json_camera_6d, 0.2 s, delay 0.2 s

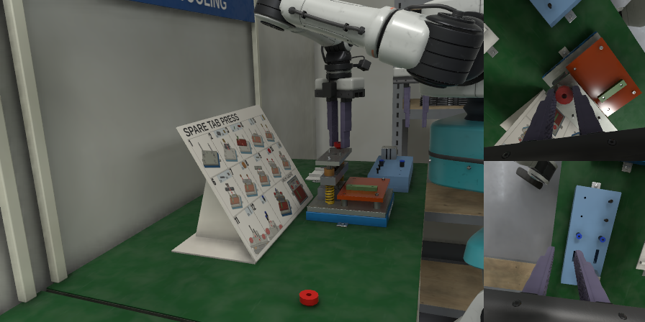R 517 -113 1257, 6 97 22, -91 -3 41, 34. L 256 -49 1110, 6 97 22, 56 15 -81, 28. Base. Camera 370, -6 -97 -22
{"right": {"position": [0.517, -0.113, 1.257], "rotation": [-0.406, 0.222, -0.886, -0.912, -0.033, 0.409], "gripper": 0.034}, "left": {"position": [0.256, -0.049, 1.110], "rotation": [0.824, -0.174, 0.539, 0.563, 0.149, -0.813], "gripper": 0.028}, "base": [0.000, 0.000, 0.000]}

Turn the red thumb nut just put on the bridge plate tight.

{"right": {"position": [0.517, -0.113, 1.257], "rotation": [-0.406, 0.222, -0.886, -0.912, -0.033, 0.409], "gripper": 0.034}, "left": {"position": [0.256, -0.049, 1.110], "rotation": [0.987, -0.030, -0.158, -0.147, 0.226, -0.963], "gripper": 0.000}, "base": [0.000, 0.000, 0.000]}
